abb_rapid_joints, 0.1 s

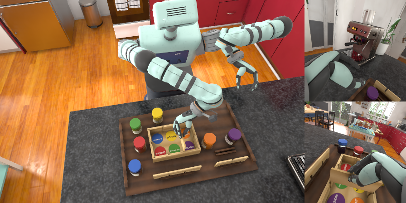R joints 140 18 -112 60 -127 132 -62, 612 -29 117, 47 -10 -87, -18 -98 2, 0, tips 11 32 104, 22 42 106, 3 47 106. L joints 136 88 -81 136 -157 122 -61, 506 231 244, 79 -29 -54, -35 -94 0, 27, tips 13 -20 104, 18 -59 105, 3 -59 105. Torso joints 143. Base. Camera 928 -144 856, -56 1 -83, 10 99 -5
T_ROB_R: MoveAbsJ [139.5,17.7,-112.3,60.3,-126.7,131.7,-61.9], vmax, fine, tool0;
T_ROB_R: g_MoveTo 0.0;
T_ROB_R: Set_thumb [11.0,32.4,104.1];
T_ROB_R: Set_index [22.1,42.3,105.6];
T_ROB_R: Set_middle [3.3,46.7,106.4];
T_ROB_L: MoveAbsJ [135.8,87.9,-81.3,135.9,-156.6,121.9,-61.0], vmax, fine, tool0;
T_ROB_L: g_MoveTo 27.1;
T_ROB_L: Set_thumb [13.0,-19.5,104.2];
T_ROB_L: Set_index [17.8,-59.3,105.3];
T_ROB_L: Set_middle [3.5,-59.2,104.9];
Set_torso [143.1];
Set_base [0.0,0.0,0.0];

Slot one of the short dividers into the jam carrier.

T_ROB_R: MoveAbsJ [139.5,18.0,-112.0,61.5,-126.7,131.6,-60.9], vmax, fine, tool0;
T_ROB_R: g_MoveTo 0.1;
T_ROB_R: Set_thumb [19.0,50.8,96.6];
T_ROB_R: Set_index [17.1,31.7,100.5];
T_ROB_R: Set_middle [4.1,38.3,102.0];
T_ROB_L: g_MoveTo 27.0;
T_ROB_L: Set_thumb [13.2,-19.2,104.2];
T_ROB_L: Set_index [17.7,-59.8,105.3];
T_ROB_L: Set_middle [3.5,-59.4,105.0];
Set_base [0.0,-0.1,0.0];
